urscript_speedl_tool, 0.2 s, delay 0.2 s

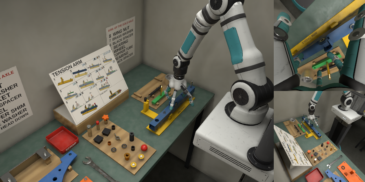R 245 854 1043, 0 100 0, -78 0 62, 143, tips 0 -108 135, 116 -38 125, 19 27 146, -57 78 139, -61 -20 152. Base. Camera 953, 1 61 79, 100 -2 0

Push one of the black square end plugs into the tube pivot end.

speedl(in_tool([0.040, 0.019, -0.047, -0.01, 0.02, -0.09]), a=5)
rq_move(2)
set_thumb([0.000, -0.017, -0.015])
set_index([-0.005, 0.003, 0.005])
set_middle([0.000, 0.000, 0.000])
set_ring([-0.011, 0.011, -0.007])
set_little([0.028, 0.006, -0.007])
set_base([0.000, 0.000, 0.00])
